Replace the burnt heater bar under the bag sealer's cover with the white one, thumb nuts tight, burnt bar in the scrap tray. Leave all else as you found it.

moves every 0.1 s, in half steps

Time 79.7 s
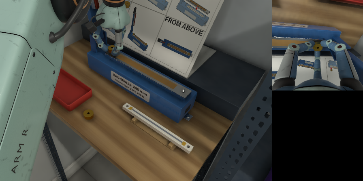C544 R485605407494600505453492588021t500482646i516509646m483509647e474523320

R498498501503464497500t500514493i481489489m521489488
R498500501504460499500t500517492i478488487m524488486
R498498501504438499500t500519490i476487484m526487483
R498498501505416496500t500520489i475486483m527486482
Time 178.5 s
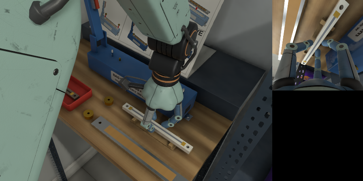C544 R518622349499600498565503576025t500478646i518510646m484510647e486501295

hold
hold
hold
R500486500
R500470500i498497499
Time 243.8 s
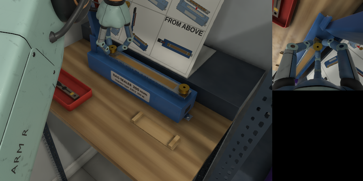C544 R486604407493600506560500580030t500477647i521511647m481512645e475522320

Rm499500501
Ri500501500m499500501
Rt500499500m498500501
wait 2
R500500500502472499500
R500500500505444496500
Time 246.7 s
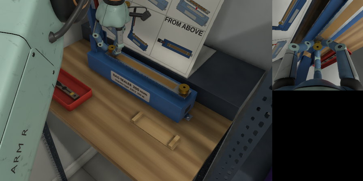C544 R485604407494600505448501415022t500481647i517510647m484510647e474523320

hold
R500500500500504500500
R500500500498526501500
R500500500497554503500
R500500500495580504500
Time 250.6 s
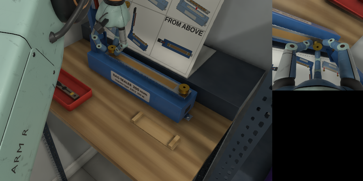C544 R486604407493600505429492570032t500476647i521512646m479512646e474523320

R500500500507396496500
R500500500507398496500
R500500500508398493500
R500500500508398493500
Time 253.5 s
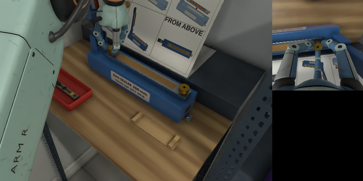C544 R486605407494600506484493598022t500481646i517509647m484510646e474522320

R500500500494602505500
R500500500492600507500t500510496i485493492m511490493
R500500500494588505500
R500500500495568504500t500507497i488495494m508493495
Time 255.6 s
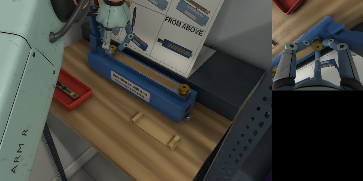C544 R486605407494600506518496598032t500476647i520512647m479513647e474522320

R500500500507398496500
R500500500506396495500
R500500500506398495500
R500500500506400495500
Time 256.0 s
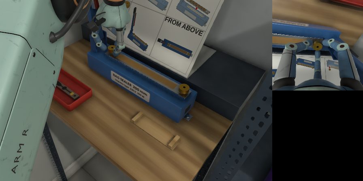C544 R486605407493600506444491582033t500476647i521512647m479513647e474522320

R500500500506398495500
R500500500506398495500
R500500500506398495500
R500500500506398495500
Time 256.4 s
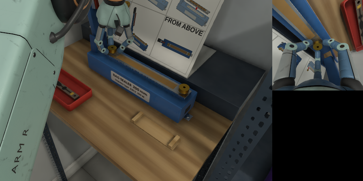C544 R486605407493600505402493520033t500476647i521512647m479513647e474523320

R500500500507398496500
R500500500507398496500
R500500500508398493500
R500500500508402493500
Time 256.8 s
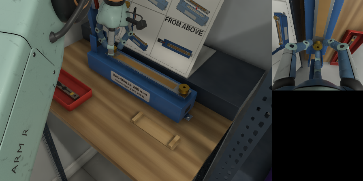C544 R486605407494600506416498446032t500476647i521512647m479512647e474522320

R499500498505414496500
R500500500503432497500t500505500i495497500m504497500
R498500501503462497500
R500500500t500505500m505497500
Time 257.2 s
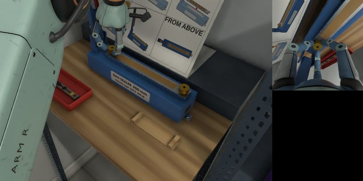C544 R485605407494600506445501417025t500479647i518510647m482510647e474523320

R500500500500498500500t500505500m505498500
Rt500502499m502499499
Rt500506497i492496496m507496496
Rt500509495i487492493m512493493
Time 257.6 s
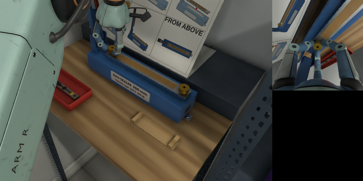C544 R486605407493600505445501417023t500481647i517510647m483510647e474523320

Rt500511495i485491492m514492493
R500498500500504500500m514492493
R500498500498528501500
R500498500497554503500
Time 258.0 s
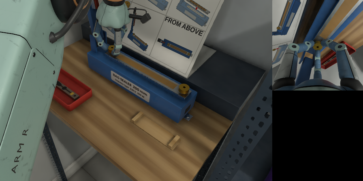C544 R485605407494600505433500425022t500481646i517509646m484510646e474523320

R500498500495578504500m513492493
R500498500494594505500
R500500500494602505500
R500500500494602505500
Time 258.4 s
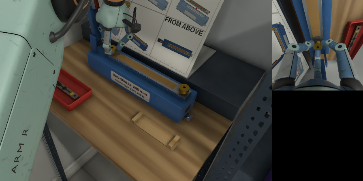C544 R486605407494600506401494486022t500481646i517509647m484510646e474522320

R500498500494602505500
R500498500492602507500
R500500500492602507500
R499500498494602505500i484493492m512491493
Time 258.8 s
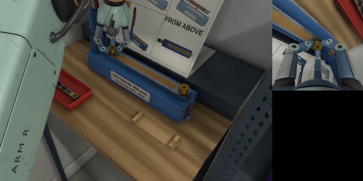C544 R486605407493600506420491559022t500481646i517509647m484510646e475523320

R499498498494602505500
R500498500492602507500
R500500500492602507500
R500500500494602505500
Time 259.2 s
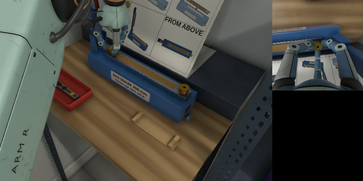C544 R486605407493600506484493598022t500481646i517509647m484509646e474523320

R500498500494602505500
R500498500494600505500
R500500500494588505500
R500498500495570504500t500508497i488495495m509493496
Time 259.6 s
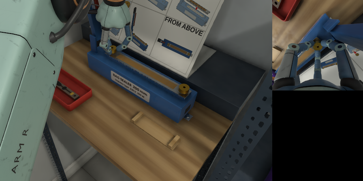C544 R486605407493600505550499587022t500481646i517509647m484509646e474523320

R500498500497540503500t500503499i496498498m503498499
Rt500499500i501501500m499501500
Rt500497500i503502500m497502500
Rt500496500i503502500m497502500
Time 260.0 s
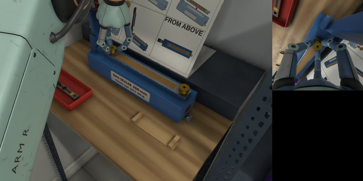C544 R486605407493600505560500580027t500479647i519511647m482511646e474523320

hold
Rt500499500i502501500
Rm499500500
Rt500500499m499500500
Rt500499500
Rm499501500
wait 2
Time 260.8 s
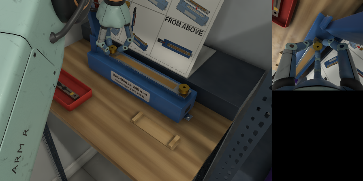C544 R486605407493600505559500580032t500476647i521512647m480512646e475523320

R500500500503474497500
R500500500506444498500
R498500501506420498500
R500500500505406496500
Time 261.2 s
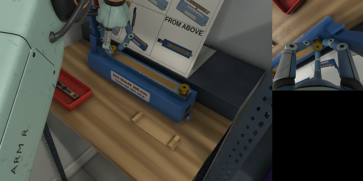C544 R486605407493600506518495598032t500476647i521512647m479512646e475522320

R500500500506400495500
R500500500508400493500
R500500500506400495500
R500500500506398495500
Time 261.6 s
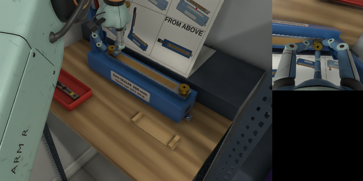C544 R486605407493600505445492583032t500476647i521512647m479512646e474522320

R500502500506398495500
R500500500506400495500
R500500500506400495500
R500500500506400495500
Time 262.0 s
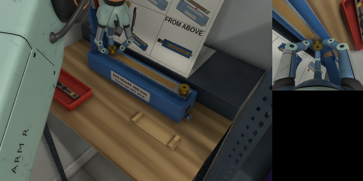C544 R486605407493600505403492522032t500476647i521512647m479512646e474523320

R500500500507398496500
R500500500507398496500
R500500500506400495500
R498500501508402493500
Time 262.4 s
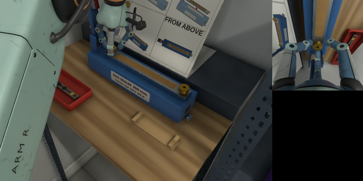C544 R486605407493600505414497449032t500476647i521512647m480512646e475523320

R498500501506414495500
R499500498505432496500t500505500i495497500m504497501
R499500498502460499500m507496501
Rt500505500i494497500m504498501
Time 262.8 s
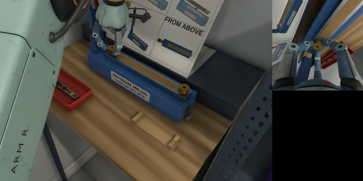C544 R485605407493600505443500418025t500479647i518510647m483510647e474523320

Rt500501500i494497500m505497500
Rt500504498i495497497m505497497
Rt500508496i490494494m510494494
R501502502500504500500t500509496i489494494m511494494
R501500502498526501500i490494495
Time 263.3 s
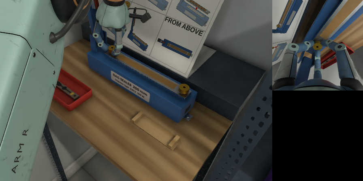C544 R485605407493600505442500419022t500480646i517509647m484510647e474523320

R500498500497554503500
R500500500495578504500m510493495
R500500500495594504500
R502500499494600505500i489495494m510492494
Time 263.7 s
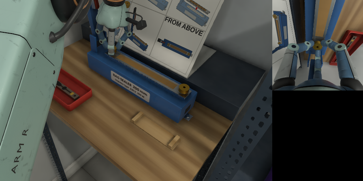C544 R485605407493600506408496461022t500480646i517509647m484510647e474522320

R502500499494600505500t500509496i487494493m511491493
R500500500493600504500t500510496i486493493m513491493
R500498500491602505500t500510496i485492492m514490492
R500498500492602507500
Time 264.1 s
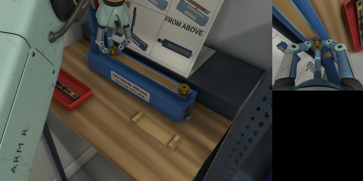C544 R485605407494600505407492535022t500481646i517509647m484510647e474523320

R500500500494602505500
R502498499494602505500
R500498500494600505500
R500500500494600505500
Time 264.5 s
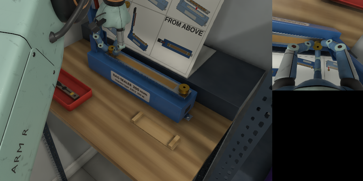C544 R486605407494600506457492590022t500481646i517509647m484510646e474523320

R499500498494602505500
R499498498494600505500
R500498500494598505500
R500500500495586507500
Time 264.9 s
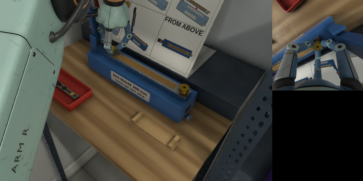C544 R486605407494600505530497595022t500481646i517509647m485510646e474523320

R499500498497568505500t500508497i488494494m510493495
R499498498497538503500t500503499i496498498m503498499
Rt500499500i501501500m499501500
Rt500497500i502502500m497501500
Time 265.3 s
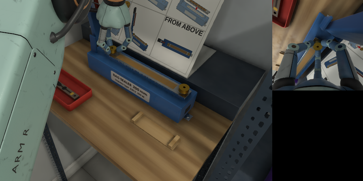C544 R486605407493600505560500580024t500480647i518510647m484511646e474523320

Rt500496500i503502500m497501500
hold
Rt500499500
Rm498501500
hold
Rt500499500
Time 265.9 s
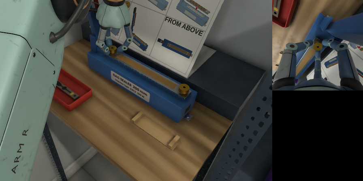C544 R485605407493600505559500581031t500477646i521512647m480512646e474523320

Rm499500500
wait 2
R500500500502474499500
R500500500505444496500
R500500500507414496500
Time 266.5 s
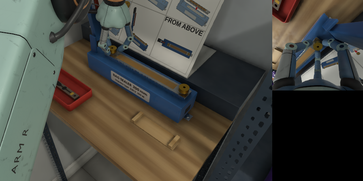C544 R486605407494600506542498591032t500476647i521512647m479512646e474522320

R500500500507394496500
R500500500506386495500
R500500500508384493500
R500500500508382493500
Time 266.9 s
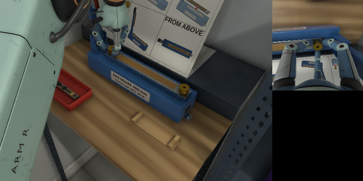C544 R486605407493600506461492592032t500476647i521512647m479512646e474522320

R500500500508384493500
R500502500508384493500
R500500500508384493500
R500500500506382495500
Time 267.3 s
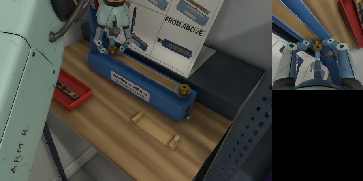C544 R486605407494600506404492528032t500476647i521512647m479512646e474522320

R500500500506384495500
R500500500509384495500
R498500501509386495500
R498500501506404495500
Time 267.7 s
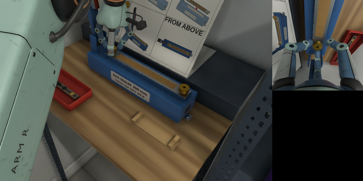C544 R486605407493600506417497445032t500476647i521512647m480512646e474522320

R500500500505428496500t500506500i494497499m504498500
R500500500503460497500t500510500
Rt500505500
Rt500499500i499500500m504498500
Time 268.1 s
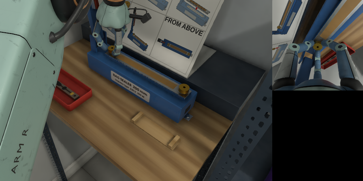C544 R486605407494600506440501420024t500481647i517510647m482511647e474522320

Rt500504498i495496498m505497498
Rt500509496i490493495m509494495
R500500500500504500500t500511495i487492493m511493494
R500500500498528501500t500509497i490494495m508495496
R500500500497556503500t500508497
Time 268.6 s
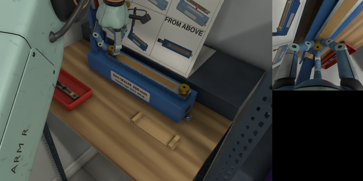C544 R486605407494600506433500425022t500481646i517509646m483510646e474522320

R500500500494584505500
R500500500492604507500
R500500500492614507500t500509496i488494494m509494495
R500500500491618505500t500510495i487493493m510492494
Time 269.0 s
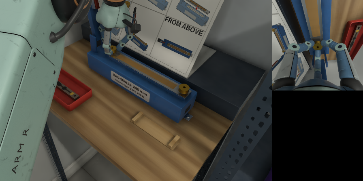C544 R486605407493600506401494489022t500481647i517509647m484510646e474522320

R500500500491618505500t500511495i486492493m512492494
R500500500492616507500
R500500500494616505500
R500500500492618507500i485492492m511491494
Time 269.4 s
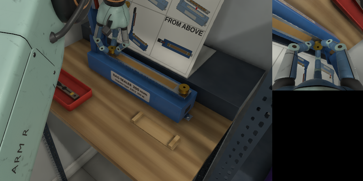C544 R486605407494600506429492570022t500482646i517509647m484511646e474522320

R498500501492618507500
R498500501492616507500
R500500500492616507500
R500500500492614507500
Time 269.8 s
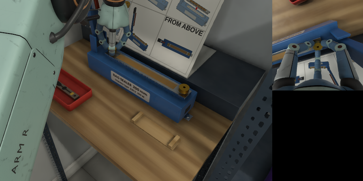C544 R486605407493600505509495599022t500482646i517509647m484510646e474523320

R500500500494594505500
R500500500495572504500t500508497i488494494m508494496
R500498500498540501500t500503499i496498498m503498499
R500498500500514500500t500499500i501501500m499501500
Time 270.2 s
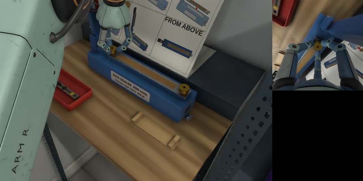C544 R486605407494600505559499581022t500481647i517509647m484510646e474523320

Rt500497500i503502500m497502500
R500500500t500497500i503502500m497502500
hold
Rt500498500i502501500m499500501
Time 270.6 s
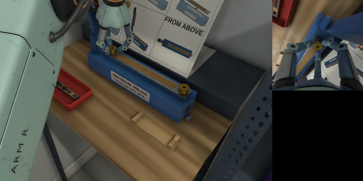C544 R486605407494600506560499580030t500477647i521512647m481512646e474522320

Rm499500501
Rm499500501
Rt500499500m499500500
Rm499500500
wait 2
R500500500502472499500
R500500500504442499500
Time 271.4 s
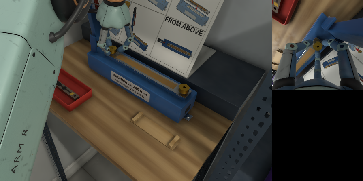C544 R486605407493600506548498588032t500476647i521512647m479512647e474522320

R498500501506416498500
R500500500506396495500
R500500500508388493500
R500500500508388493500
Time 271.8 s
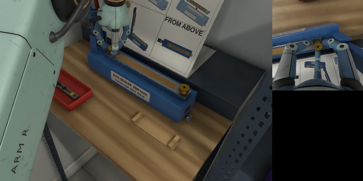C544 R486605407493600506472492596032t500476647i521512647m479512647e474522320

R500500500506388495500
R500502500506388495500
R500500500508386493500
R500500500509386495500
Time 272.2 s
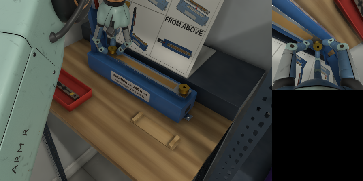C544 R486605407493600506409492542032t500476647i521512647m479512647e474523320

R500500500509386495500
R500500500508386493500
R500500500508386493500
R498500501506390495500
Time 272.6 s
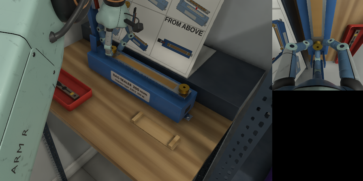C544 R486605407493600506409496459032t500476647i521512647m479512647e474522320

R500500500506408495500
R500500500505430496500t500506500i495498500m504497500
R499500498503460497500
Rt500506500i495497500m504498500
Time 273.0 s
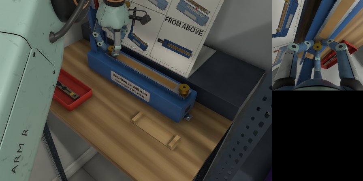C544 R486605407494600506435500424025t500480647i518510647m482510647e474522320

Rt500500499i495497500m501500500
R500500500t500504498i495497498m504498498
Rt500509496i490495495m510495495
Rt500512496i488493493m513493494
Rt500509496i490495494m510494495
R500500500500504500500
R500500500498526501500
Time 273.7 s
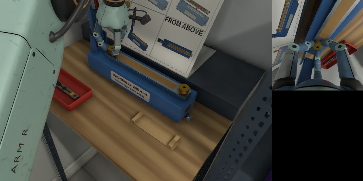C544 R486605407494600506434500425023t500481646i517510646m483510646e474522320

R500498500495554504500i490494495
R500498500494584505500
R500500500494604505500t500509497i489494495m510493495
R500498500494612505500t500509496i488494494m511492494
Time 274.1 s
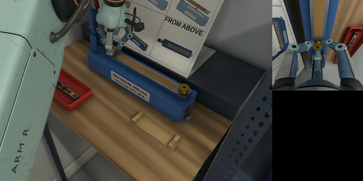C544 R486605407493600506404495473023t500481646i517510647m483510646e474522320

R500498500492614507500t500510496i486493493m512491494
R500500500492614507500t500511495m513491493
R500500500491614505500i485492492
R500498500492614507500
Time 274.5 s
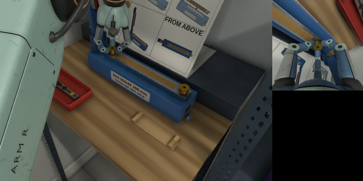C544 R486605407494600506417492556022t500481646i517510647m484510646e474523320

R500498500492614507500m512490493
R500498500492614507500
R500500500492612507500
R500500500492612507500
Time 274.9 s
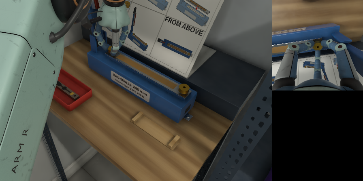C544 R486605407493600505488494599022t500481646i517510647m484509646e474523320

R500500500494610505500
R500498500494592505500
R500498500495570504500t500508497i489494495m509493496
R500500500497540503500t500503499i496498498m503498499
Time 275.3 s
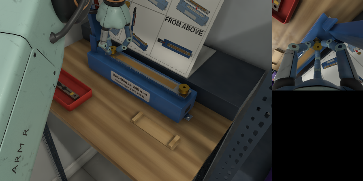C544 R486605407494600505554499584022t500481646i517509647m484509646e474523320

R500498500501514502500t500499500i501501500m499501500
Rt500497500i503502500m497502500
R500500500500500500500
Rm498501500
